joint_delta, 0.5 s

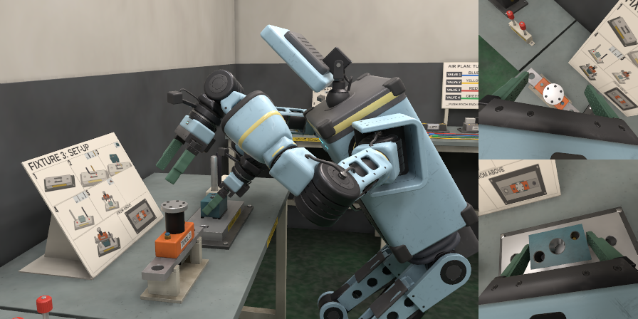R joints 130 -4 -101 99 -122 96 116, 508 72 66, 66 -14 -74, -21 -98 1, 105. L joints 112 61 -44 105 -120 104 48, 577 424 254, 59 20 -78, 33 -94 1, 110. Torso joints 332. Base. Camera 411 1386 490, 1 -98 -22, -100 -1 -1

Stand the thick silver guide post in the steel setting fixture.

R507497509514510515509499 L500500500501500500500500 B500500500
